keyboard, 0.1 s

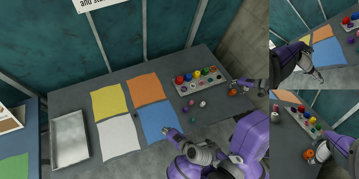R 631 925 461, 0 100 0, -61 0 79, 52, tips 15 13 124, 24 80 125, 6 80 125, -10 40 66. L 147 813 126, 0 100 0, 61 0 -79, 96, tips 15 12 123, 21 -106 124, 4 -106 125, -13 -107 122. Base. Camera 989, -7 88 47, 100 8 0

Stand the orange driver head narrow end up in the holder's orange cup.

R> f3
